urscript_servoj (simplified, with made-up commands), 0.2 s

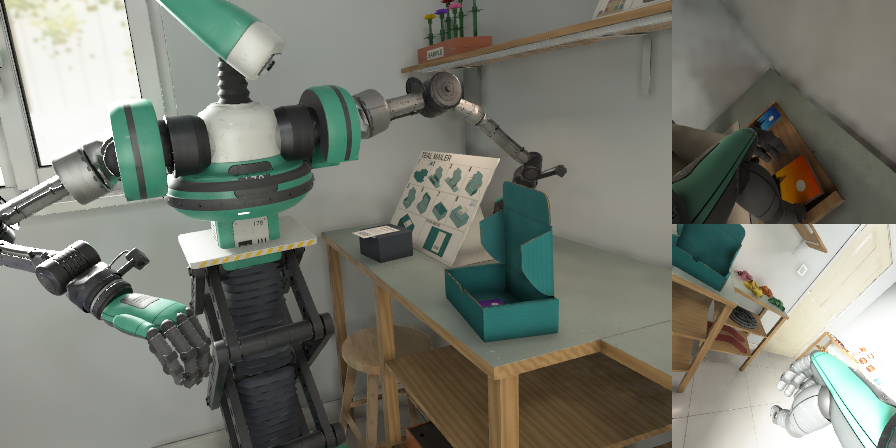R joints -7 69 -3 126 79 -35 -21, 432 -202 91, 22 22 -95, 65 69 31, 20, tips 15 29 124, 21 64 125, 4 64 125, -13 65 122, -27 67 110. L joints 17 106 -85 62 115 -59 122, 4 795 33, 0 0 -100, 98 -21 0, 72, tips 15 -3 124, 21 -90 125, 4 -90 125, -13 -91 121, -28 -91 109. Torso joints 242. Base. Camera 1078 -242 422, -90 38 -23, 41 91 -9
right: servoj([-0.1213, 1.2024, -0.0603, 2.2048, 1.3865, -0.6049, -0.3635])
right: rq_move(202)
right: set_thumb([0.015, 0.029, 0.124])
right: set_index([0.021, 0.064, 0.125])
right: set_middle([0.004, 0.064, 0.125])
right: set_ring([-0.013, 0.065, 0.122])
right: set_little([-0.027, 0.067, 0.110])
left: servoj([0.3027, 1.8554, -1.4776, 1.0835, 1.9985, -1.0278, 2.1312])
left: rq_move(63)
left: set_thumb([0.015, -0.003, 0.124])
left: set_index([0.021, -0.090, 0.125])
left: set_middle([0.004, -0.090, 0.125])
left: set_ring([-0.013, -0.091, 0.121])
left: set_little([-0.028, -0.091, 0.109])
set_torso([0.242])
set_base([0.000, 0.000, 0.0000])

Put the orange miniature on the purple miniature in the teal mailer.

right: servoj([-0.1118, 1.2004, -0.0684, 2.2072, 1.3756, -0.6086, -0.3532])
right: set_index([0.021, 0.064, 0.126])
left: servoj([0.3028, 1.8290, -1.4869, 1.0570, 2.0044, -1.0220, 2.1241])
left: rq_move(65)
left: set_thumb([0.015, -0.004, 0.125])
left: set_ring([-0.012, -0.091, 0.121])
left: set_little([-0.028, -0.092, 0.109])
set_base([0.000, 0.000, -0.0001])
